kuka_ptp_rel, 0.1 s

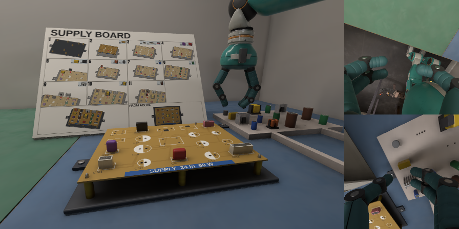R joints 113 71 -82 87 -80 85 -30, 576 -272 68, -1 1 -100, -33 -94 0, 30, tips 0 -24 145, 12 23 147, -12 23 146. L joints 85 131 -32 141 -49 88 -30, 272 326 202, 0 1 -100, 28 -96 -1, 43, tips 0 31 130, 12 -29 130, -12 -29 131. Torso joints 377. Base. Head -11 15. Camera 186 -18 148, 95 -19 -26, -19 -98 0

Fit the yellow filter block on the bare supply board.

R: PTP_REL {A1 -0.46, A2 0.02, A3 0.00, A4 -0.45, A5 -0.07, A6 -0.34, A7 -1.15}
R: GRIP(30.1)
L: PTP_REL {A1 -0.03, A2 -0.05, A3 0.08, A4 0.01, A5 0.01, A6 0.03, A7 0.07}
L: GRIP(43.1)
